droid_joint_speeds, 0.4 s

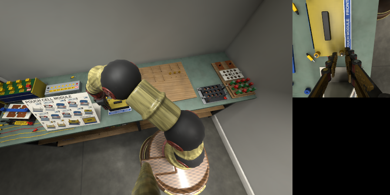R joints -51 24 35 83 0 38 -46, 408 464 107, 0 0 -100, -99 -11 0, 21. Torso joints 272. Camera 40 193 942, 45 -5 -89, -9 -100 1

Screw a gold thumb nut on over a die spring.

[0.14, -0.29, 0.00, 0.23, 0.00, 0.06, -0.14, 0.74, 0.000]
